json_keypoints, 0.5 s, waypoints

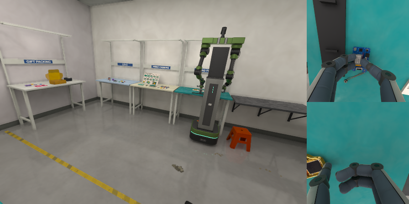R 362 -209 827, 0 0 -100, 7 -100 0, 35, tips 0 -73 147, 12 -22 97, -12 -22 97. L 277 186 820, 0 0 -100, 99 11 0, 10, tips 0 14 146, 12 -12 146, -12 -12 147. Base. Camera -2362 140 1369, 89 34 -31, 38 -92 5
{"right": {"points": [362.5, -208.4, 946.9, 360.1, -181.3, 826.9, 364.1, -235.9, 826.9], "thumb": [0.0, -73.4, 147.0], "index": [11.5, -21.5, 97.4], "middle": [-11.5, -21.6, 97.5]}, "left": {"points": [277.7, 186.2, 940.0, 292.1, 187.5, 820.0, 262.8, 184.3, 820.0], "thumb": [0.0, 14.2, 145.7], "index": [11.5, -12.4, 146.4], "middle": [-11.5, -12.5, 146.5]}, "base": [0.0, 0.0, 0.000]}

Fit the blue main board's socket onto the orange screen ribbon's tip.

{"right": {"points": [358.2, -197.0, 949.7, 357.1, -169.9, 829.7, 360.6, -224.4, 829.8], "thumb": [0.0, -73.3, 147.0], "index": [11.5, -21.6, 97.1], "middle": [-11.5, -21.6, 97.4]}, "left": {"points": [277.0, 186.5, 938.4, 287.0, 187.2, 818.4, 266.6, 185.0, 818.5], "thumb": [0.0, 9.4, 144.8], "index": [11.5, -9.5, 146.1], "middle": [-11.5, -6.9, 146.4]}}
